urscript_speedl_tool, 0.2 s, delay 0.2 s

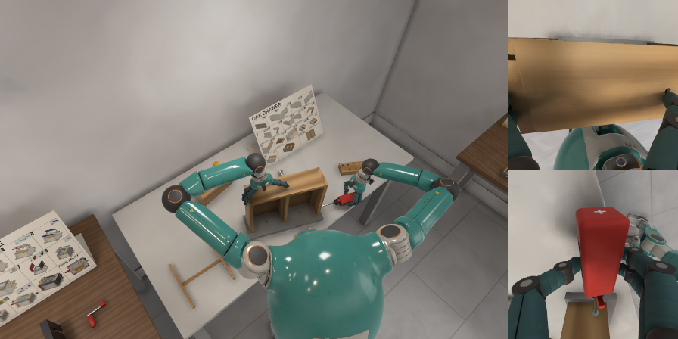R 434 1354 837, -21 98 -5, 33 2 -94, 34, tips 0 -21 141, 12 31 148, -12 31 148. L 31 1140 724, 17 98 6, 95 -18 27, 126, tips 0 92 134, 12 -93 134, -12 -92 134. Base. Camera 1403, -1 80 60, 100 2 0

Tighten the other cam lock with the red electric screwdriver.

speedl(in_tool([-0.011, -0.001, 0.001, 0.00, 0.00, 0.00]), a=5) # right
rq_move(215) # right
set_thumb([0.000, 0.000, 0.000]) # right
set_index([0.000, 0.000, 0.000]) # right
set_middle([0.000, 0.000, 0.000]) # right
speedl(in_tool([0.000, 0.000, 0.000, 0.00, 0.00, 0.00]), a=5) # left
rq_move(0) # left
set_thumb([0.000, 0.000, 0.000]) # left
set_index([0.000, 0.006, 0.000]) # left
set_middle([0.000, 0.003, 0.005]) # left
set_base([0.000, 0.000, 0.00])
